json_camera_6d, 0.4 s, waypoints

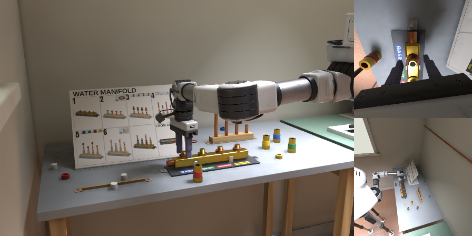R 24 121 1211, 2 97 25, -50 -21 84, 50. Base. Camera 1292, -2 -97 -24
{"arm": {"position": [0.024, 0.121, 1.211], "rotation": [-0.865, 0.139, -0.481, -0.501, -0.205, 0.841], "gripper": 0.050}, "base": [0.000, 0.000, 0.000]}

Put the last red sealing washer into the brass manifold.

{"arm": {"position": [0.024, 0.101, 1.206], "rotation": [-0.865, 0.140, -0.481, -0.501, -0.206, 0.841], "gripper": 0.050}, "base": [0.000, 0.000, 0.000]}
